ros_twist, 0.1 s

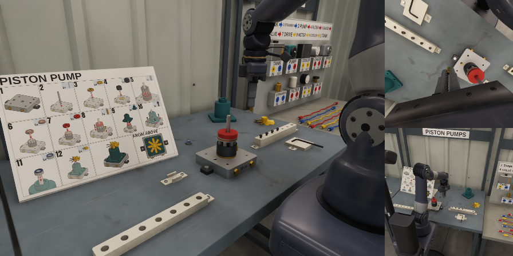R 411 -98 171, 1 -1 -100, -74 67 -1, 6. Base. Camera -19 519 352, 70 -62 -34, -66 -75 1

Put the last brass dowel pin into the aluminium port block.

twist: {linear: {x: -0.006, y: 0.264, z: 0.056}, angular: {x: 0.00, y: 0.01, z: 0.34}}
gripper: {position: 0.000}
cmd_vel: {linear: {x: 0.000, y: 0.000}, angular: {z: 0.00}}
